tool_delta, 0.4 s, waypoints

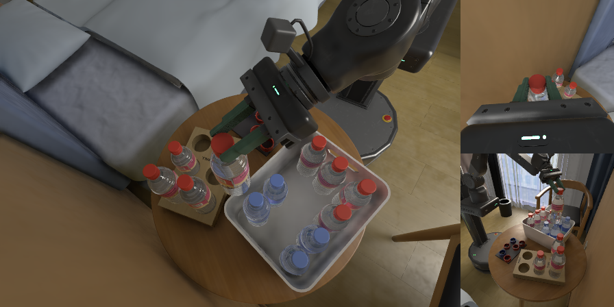R -47 311 159, -80 50 -32, -36 1 93, 33. Camera 1450, -11 90 41, 99 12 0

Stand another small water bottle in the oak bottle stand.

R481585548486500507497
